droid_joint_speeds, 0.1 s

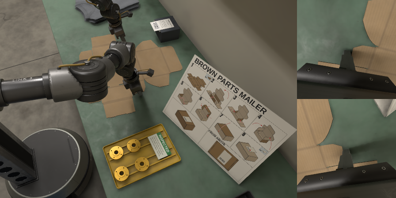R joints 83 11 -111 66 -62 -10 -26, 646 -152 14, 24 -5 -97, -13 -99 2, 0. L joints 86 12 -125 55 -48 7 -48, 697 215 14, 24 -1 -97, -13 -99 -2, 0. Torso joints 814. Base. Camera 435 -743 899, 22 51 -83, 92 -39 0

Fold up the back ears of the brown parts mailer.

[-0.01, -0.06, 0.00, -0.08, 0.00, 0.03, -0.02, 1.00, 0.00, -0.01, 0.02, 0.05, -0.01, -0.04, 0.04, 1.00, 0.000, 0.000, 0.000, 0.00]
